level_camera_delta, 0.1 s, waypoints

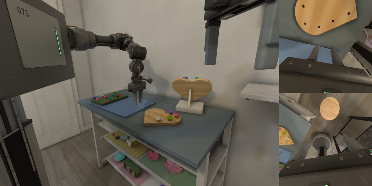R 153 9 226, 0 100 0, 4 0 -100, 110. L -20 257 753, 1 100 0, -65 0 -76, 38. Camera 345, -1 26 97, 100 5 0

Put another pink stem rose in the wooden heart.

R500500500500500500500 L476499526500504501500
